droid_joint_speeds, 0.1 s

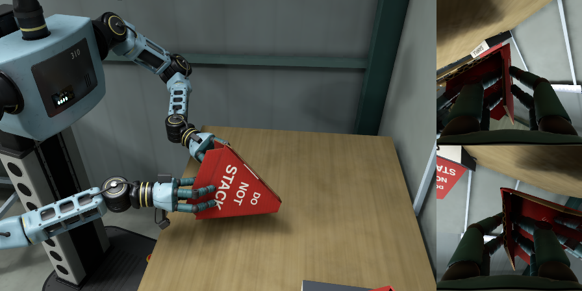R joints 13 40 -47 115 -40 -27 -31, 547 -76 129, 91 42 -7, -42 86 -30, 0, tips 19 -7 130, 19 6 130, -19 9 131, -19 -4 129. L joints 30 42 -69 113 -47 -41 -25, 542 49 124, 91 -40 -6, 38 80 47, 0, tips 19 4 130, 19 -8 130, -19 -5 130, -19 8 131. Torso joints 680. Base. Camera 863 -663 761, -35 72 -59, 91 41 -5

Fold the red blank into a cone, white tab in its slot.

[0.06, -0.01, -0.14, -0.01, -0.19, -0.10, -0.26, 1.00, 0.000, 0.000, 0.000, 0.000, 0.000, 0.000, 0.000, 0.000, 0.000, 0.000, -0.011, 0.012, 0.01, -0.01, 0.00, 0.00, 0.01, -0.01, -0.01, 1.00, 0.000, 0.000, 0.000, 0.000, 0.000, 0.000, 0.000, 0.000, 0.000, 0.000, 0.000, 0.000, 0.000, 0.000, 0.000, 0.00]
